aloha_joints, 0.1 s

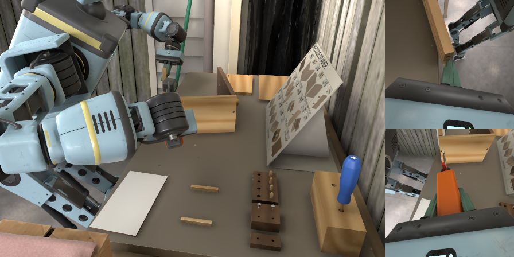R joints 132 100 -99 121 139 -72 94, 357 -339 169, 5 79 -61, 98 7 18, 42. L joints 140 82 -115 127 125 -74 100, 330 272 102, -28 -53 -80, -88 47 0, 0. Torso joints 342. Base. Camera 358 -1046 551, 6 88 -46, 100 -7 0
[2.440, 1.425, -2.001, 2.217, 2.179, -1.295, 1.738, 0.00, 2.305, 1.740, -1.728, 2.104, 2.417, -1.259, 1.647, 0.38, 0.342, 0.000, 0.000, 0.000]

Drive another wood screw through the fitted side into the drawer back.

[2.433, 1.423, -2.006, 2.214, 2.175, -1.289, 1.733, 0.00, 2.262, 1.734, -1.911, 2.091, 2.466, -1.163, 1.565, 0.29, 0.345, 0.000, 0.000, 0.000]
